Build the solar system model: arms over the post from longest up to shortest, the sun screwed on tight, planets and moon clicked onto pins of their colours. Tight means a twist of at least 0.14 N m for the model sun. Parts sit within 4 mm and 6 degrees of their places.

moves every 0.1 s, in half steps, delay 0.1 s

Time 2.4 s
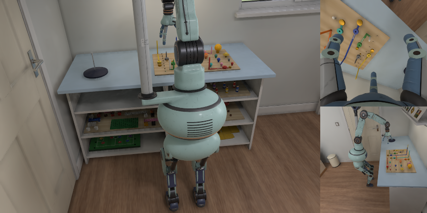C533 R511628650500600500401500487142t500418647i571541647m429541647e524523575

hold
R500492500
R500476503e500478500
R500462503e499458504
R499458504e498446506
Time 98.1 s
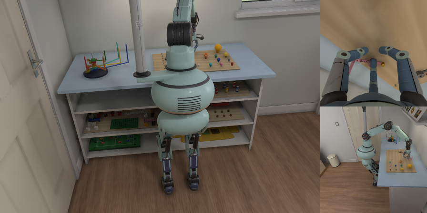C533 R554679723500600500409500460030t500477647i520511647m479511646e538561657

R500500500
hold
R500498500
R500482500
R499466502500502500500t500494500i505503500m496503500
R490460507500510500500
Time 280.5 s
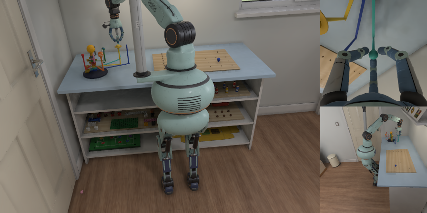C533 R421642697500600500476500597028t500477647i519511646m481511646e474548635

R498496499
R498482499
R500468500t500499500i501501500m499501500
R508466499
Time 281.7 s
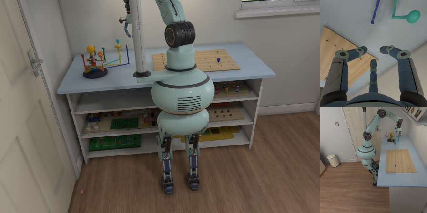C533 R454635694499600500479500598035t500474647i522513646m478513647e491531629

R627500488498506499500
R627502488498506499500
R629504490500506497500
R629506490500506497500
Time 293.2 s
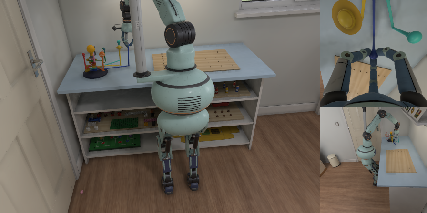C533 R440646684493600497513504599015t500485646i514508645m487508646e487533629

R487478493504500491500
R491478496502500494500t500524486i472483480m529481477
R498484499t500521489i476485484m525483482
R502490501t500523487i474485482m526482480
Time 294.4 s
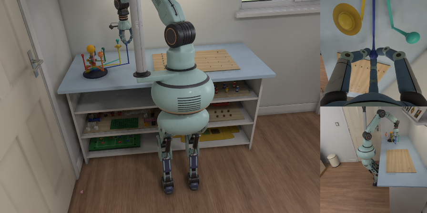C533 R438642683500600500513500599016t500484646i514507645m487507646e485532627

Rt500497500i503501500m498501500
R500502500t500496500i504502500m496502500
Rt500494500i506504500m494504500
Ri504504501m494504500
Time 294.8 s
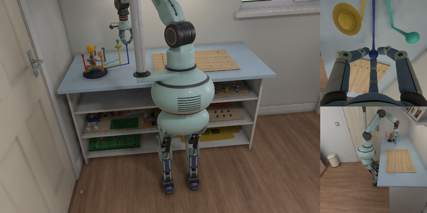C533 R438642683500600500513500599024t500479647i518509646m483509646e485532627

Rm496502500
R500496500m499501500
R500480500500498500500
R501462498500496500500t500501500
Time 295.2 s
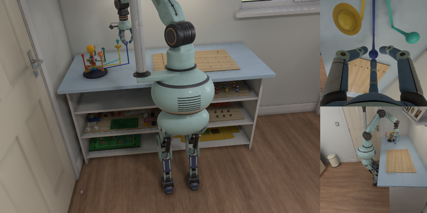C533 R438641683500600500513500599033t500475647i521512647m479512646e485532627

R512446494500494500500t500507498i492496497m507496497
R525440489500492500500t500502500i498499500m502499500
R556456477500490500500t500507497i490494496m509495496
R587478465500486500500t500498501i502501501m498501502
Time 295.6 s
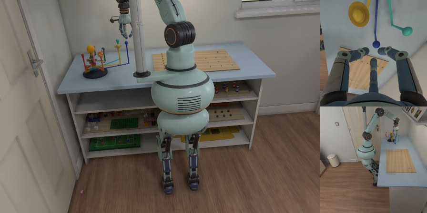C533 R442630681500600500507500600025t500479646i517510646m483510645e489526622

R609490455500484500500t500498501
R620494451498482499500
R624494449500480497500
R622494450500482497500
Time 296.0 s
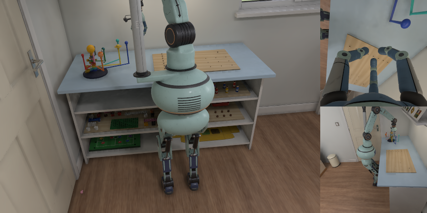C533 R466628672499600500495500600027t500478647i518511646m481511647e503516612

R616494453498484499500
R603496456498488499500
R578498468500492497500
R552498479500496497500
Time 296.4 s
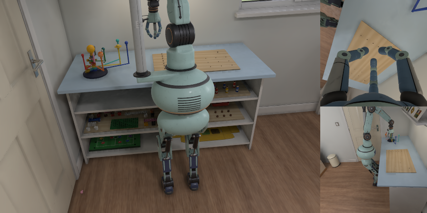C533 R490626662499600500484500599028t500478647i519511646m481511647e514509600

R526498492
hold
hold
hold
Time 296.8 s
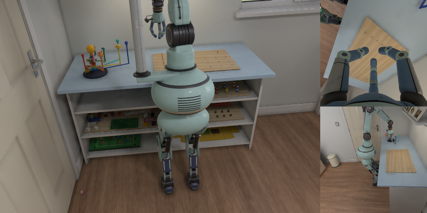C533 R495626660500600500483500599028t500478647i519511646m481511647e517507596

hold
B500501504
B500503511
B500506519
B499508526
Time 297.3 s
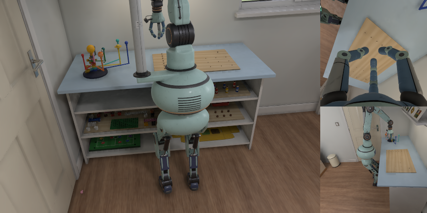C533 R493626659500600500481500598028t500478647i519511646m481511647e515507596

B499510534
B499512541
B499514548
B499516555
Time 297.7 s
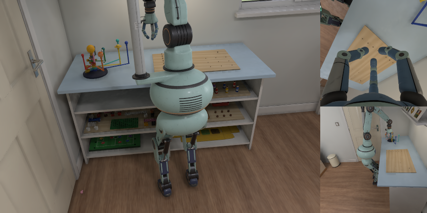C533 R479626654500600500470500595028t500478647i519511646m481511647e508507594

B498517560
B498519565
R501500498 B498520570
B498521573
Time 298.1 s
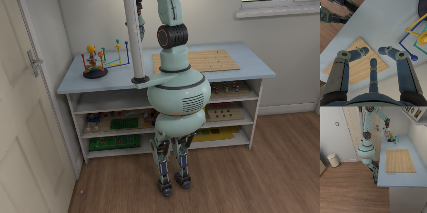C533 R461626645500600500455500589028t500478647i519511646m481511647e500507590

B497522576
B497523579
B497524583
B497525584
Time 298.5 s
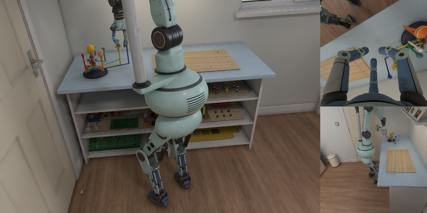C533 R438626626500600500436500577028t500478647i519511646m481511647e488507582

B497524583
B497524583
B497524582
B497523580
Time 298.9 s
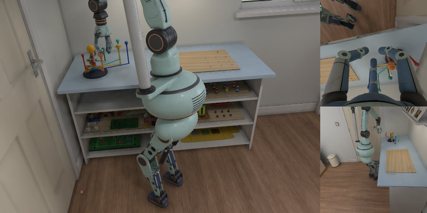C533 R418626600500600500419500558028t500478647i519511646m481511647e478507570

B498522577
B498522575
B498521571
B498519566
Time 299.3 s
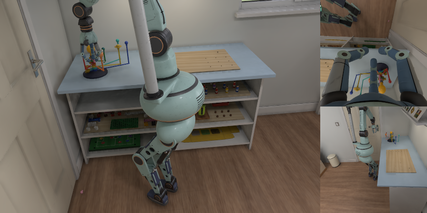C533 R406626571500600500407500537028t500478647i519511646m481511647e471507556

B498517561
B498516555
B499515550
B499513543
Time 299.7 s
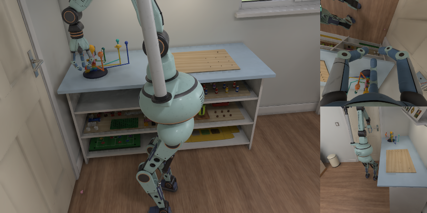C533 R401626547500600500402500519028t500478647i519511646m481511647e468507545

B499510536
B499508528
B500506521
B500504513
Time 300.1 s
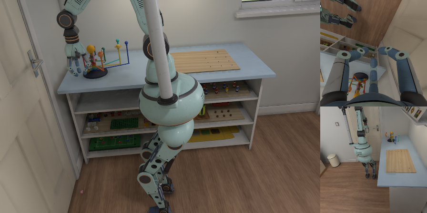C533 R401626533500600500400500508028t500478647i519511646m481511647e467507538

B500502506
hold
hold
hold
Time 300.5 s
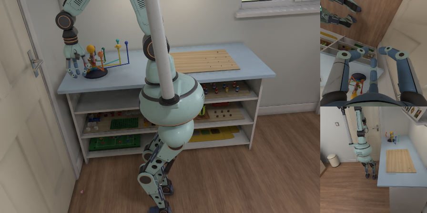C533 R401626529500600500400500505028t500478647i519511646m481511647e467507536

hold
hold
R500506500
R503514500e500514500
R503524500e504528501
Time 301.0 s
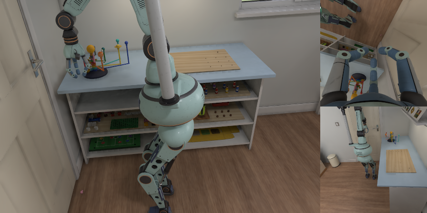C533 R401626529500600500400500505028t500478647i519511646m481511647e467507536

R504530501e506540502
R503534500500500500500e506544502
R498542499e502546501
R497552500e496548499
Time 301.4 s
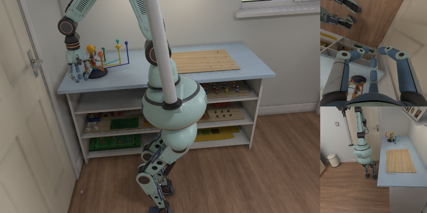C533 R402633529500600500400500505028t500478647i519511646m481511647e468515536

R497550500e497546500
R500540500e502542501
R500538500e503540500
R497534500e503538500
